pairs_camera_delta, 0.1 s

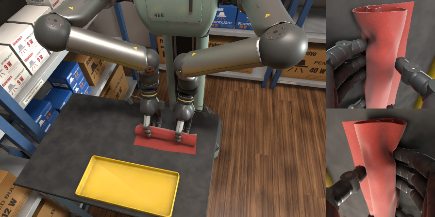R -48 84 914, 2 88 47, 28 -45 85, 36, tips 0 -28 145, 23 25 146, 0 26 147, -23 26 147. L 67 102 886, -9 87 48, -28 44 -85, 36, tips 0 27 145, 23 -26 147, 0 -26 147, -23 -26 147. Base. Camera 796, -8 -61 -79

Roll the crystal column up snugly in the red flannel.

R: position x=+0 y=+2 z=+0 rotation rx=+0.0 ry=+0.1 rz=-0.1 grip=-15 thumb thumb_x=+0 thumb_y=+2 thumb_z=+0 index index_x=+0 index_y=-1 index_z=+0 middle middle_x=+0 middle_y=-2 middle_z=+0 ring ring_x=+0 ring_y=-3 ring_z=+0 | L: position x=+0 y=+3 z=+0 rotation rx=+0.3 ry=+0.1 rz=-0.1 grip=-17 thumb thumb_x=+0 thumb_y=-27 thumb_z=-12 index index_x=+0 index_y=+15 index_z=-5 middle middle_x=+0 middle_y=+16 middle_z=-5 ring ring_x=+0 ring_y=+16 ring_z=-5 | base forward=+0 left=+0 turn_left=+0.0
